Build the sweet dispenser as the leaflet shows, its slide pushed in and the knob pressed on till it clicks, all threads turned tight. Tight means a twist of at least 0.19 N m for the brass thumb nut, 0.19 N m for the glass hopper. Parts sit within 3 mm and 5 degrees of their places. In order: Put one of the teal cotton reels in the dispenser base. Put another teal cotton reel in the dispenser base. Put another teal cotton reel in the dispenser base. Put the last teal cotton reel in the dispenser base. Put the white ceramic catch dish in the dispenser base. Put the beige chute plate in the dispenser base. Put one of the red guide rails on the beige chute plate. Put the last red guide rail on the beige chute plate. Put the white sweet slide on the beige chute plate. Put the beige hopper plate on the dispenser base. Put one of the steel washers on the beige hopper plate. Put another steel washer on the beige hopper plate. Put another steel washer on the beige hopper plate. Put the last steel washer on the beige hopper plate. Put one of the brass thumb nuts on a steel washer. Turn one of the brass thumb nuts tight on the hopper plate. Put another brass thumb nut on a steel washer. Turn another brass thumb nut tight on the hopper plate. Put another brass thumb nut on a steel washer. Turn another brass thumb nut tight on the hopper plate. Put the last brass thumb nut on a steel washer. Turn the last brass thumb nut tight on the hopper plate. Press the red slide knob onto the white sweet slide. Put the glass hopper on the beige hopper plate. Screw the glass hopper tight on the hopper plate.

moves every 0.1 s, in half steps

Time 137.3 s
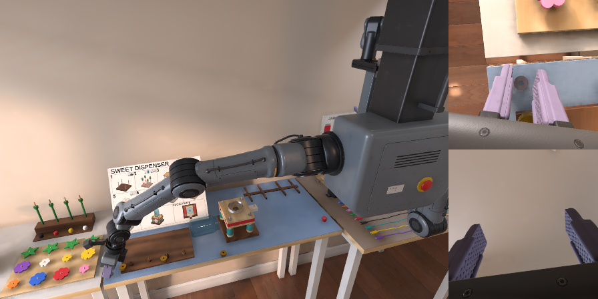C527 R647612558473469591413549491094e685678435 L385714414464593500499500600026e470603401

L496510500
L497508499
L498506501
L498506501498500501500
hold
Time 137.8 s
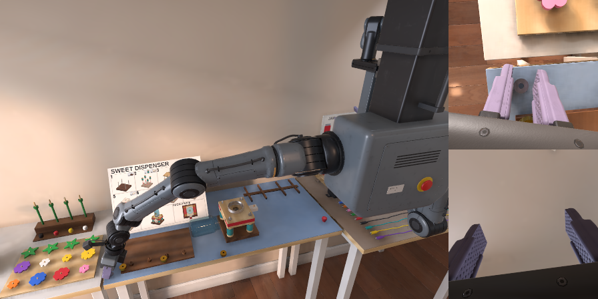C527 R647612558473469591413549491094e685678435 L384715414464593499499500600026e470605403

hold
L498502501
L498500501
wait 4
L499500498500500500497
hold
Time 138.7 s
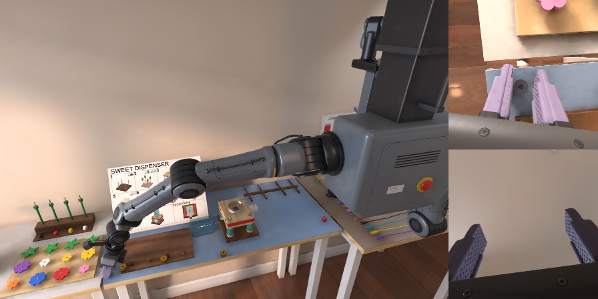C527 R647612558473469591413549491094e685678435 L384715414463593499499500600026e470605403

L500500500500500500496
hold
L500500500500500500497
hold
L500500500500500500497
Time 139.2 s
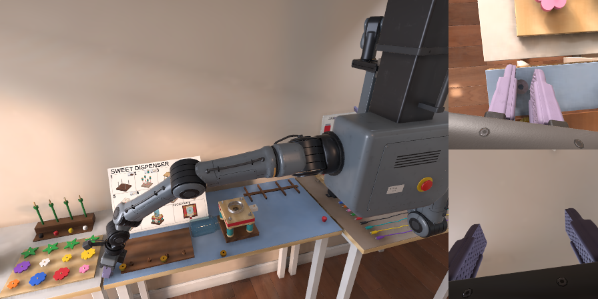C527 R647612558473469591413549491094e685678435 L384715414463593499499500600017e470605403

hold
L500500500500500500497
hold
hold
L500504500
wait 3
